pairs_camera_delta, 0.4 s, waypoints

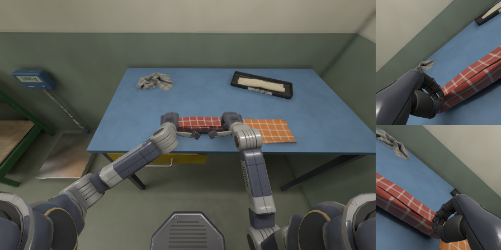R 171 5 676, 0 32 95, 0 -95 32, 0, tips 16 43 122, 21 56 125, 4 55 125, -13 51 122, -28 53 110. L -59 8 676, 0 32 95, 0 95 -32, 0, tips 16 -44 122, 21 -58 125, 4 -56 124, -13 -53 122, -27 -56 109. Base. Head 0 52. Camera 1462, 0 -61 -79

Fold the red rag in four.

R: position x=+1 y=+40 z=+0 rotation rx=+6.0 ry=-0.1 rz=+0.0 thumb thumb_x=+1 thumb_y=+11 thumb_z=-4 index index_x=+0 index_y=-8 index_z=-3 middle middle_x=+0 middle_y=-4 middle_z=-2 ring ring_x=+0 ring_y=+0 ring_z=+0 little little_x=+0 little_y=+0 little_z=+0 | L: position x=+0 y=+40 z=-1 rotation rx=+6.2 ry=+0.0 rz=+0.0 thumb thumb_x=+1 thumb_y=-8 thumb_z=-3 index index_x=-1 index_y=+9 index_z=-3 middle middle_x=+0 middle_y=+1 middle_z=+0 ring ring_x=+0 ring_y=+0 ring_z=+0 little little_x=+0 little_y=+0 little_z=+0 | base forward=+0 left=+0 turn_left=+0.0
